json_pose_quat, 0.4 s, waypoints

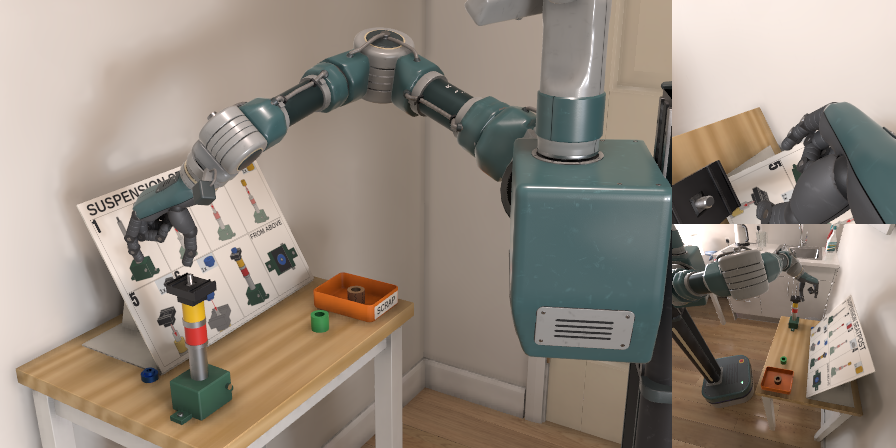R 612 -112 982, 12 -19 -97, 99 11 10, 37, tips 15 11 124, 15 82 125, 6 43 74, -11 40 66, -21 39 60. Base. Camera 137 979 1469, 18 -92 -36, -98 -18 -3
{"arm": {"position": [0.612, -0.112, 0.982], "rotation": [0.110, 0.667, 0.736, -0.032], "gripper": 0.037, "thumb": [0.015, 0.011, 0.124], "index": [0.015, 0.082, 0.125], "middle": [0.006, 0.043, 0.074], "ring": [-0.011, 0.040, 0.066], "little": [-0.021, 0.039, 0.060]}, "base": [0.000, 0.000, 0.000]}

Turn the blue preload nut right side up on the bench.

{"arm": {"position": [0.641, -0.136, 0.969], "rotation": [0.161, 0.560, 0.812, -0.046], "gripper": 0.038, "index": [0.016, 0.083, 0.125], "middle": [0.006, 0.044, 0.074], "ring": [-0.010, 0.040, 0.066]}}
